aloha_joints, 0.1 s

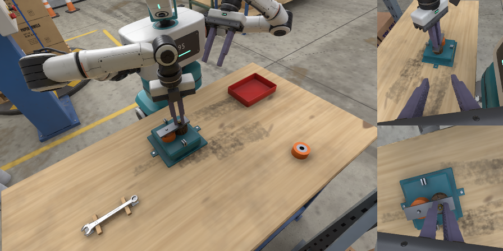R joints 132 45 -110 117 -59 88 93, 360 -176 978, 0 0 -100, 44 90 0, 12. L joints 88 40 -37 133 -71 90 25, 296 39 1087, 19 -63 -76, -96 -29 0, 52. Torso joints 262. Camera 805 -408 1488, -58 35 -74, 60 79 -10
[1.536, 0.693, -0.645, 2.316, -1.237, 1.576, 0.444, 0.41, 2.310, 0.778, -1.912, 2.047, -1.022, 1.527, 1.625, 0.09, 0.262]

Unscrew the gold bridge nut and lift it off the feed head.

[1.531, 0.695, -0.646, 2.320, -1.240, 1.573, 0.444, 0.41, 2.247, 0.791, -1.842, 2.050, -1.053, 1.565, 1.171, 0.00, 0.264]
